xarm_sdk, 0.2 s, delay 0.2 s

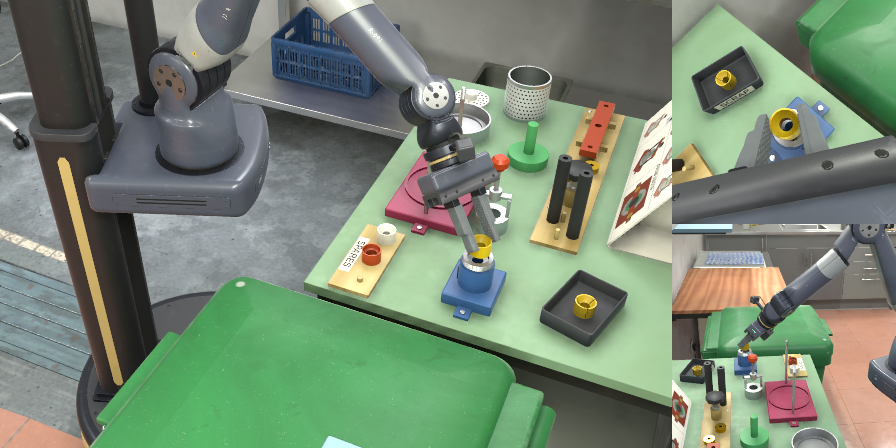R 550 -315 958, 40 -53 -75, -80 -60 0, 31. Base. Camera 387 -1291 1768, -4 78 -63, 100 6 0
arm.set_servo_cartesian([549.6, -315.3, 958.1, -179.6, -41.4, -53.1])
arm.set_gripper_position(238)
base.move(0.0, 0.0, 0.0)

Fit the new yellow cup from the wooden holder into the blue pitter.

arm.set_servo_cartesian([548.1, -315.5, 956.8, -179.7, -41.4, -53.1])
arm.set_gripper_position(208)
base.move(-0.1, -0.1, 0.0)
